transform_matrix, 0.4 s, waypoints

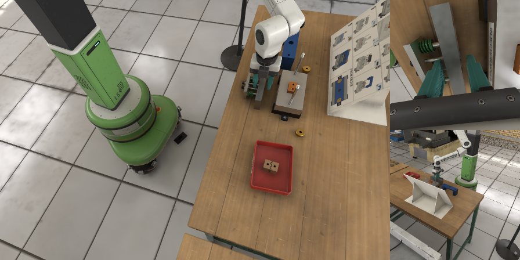R 728 90 870, 7 1 -100, 99 12 7, 40. Base. Camera 796 -507 1561, -27 40 -87, 90 43 -8
matrix: -0.123 0.990 0.068 0.728 0.992 0.123 0.009 0.090 0.001 0.069 -0.998 0.870; gripper: 0.040
base: 0.000 0.000 0.000

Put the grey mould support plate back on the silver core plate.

matrix: -0.123 0.990 0.069 0.727 0.992 0.123 0.010 0.091 0.001 0.069 -0.998 0.870; gripper: 0.000
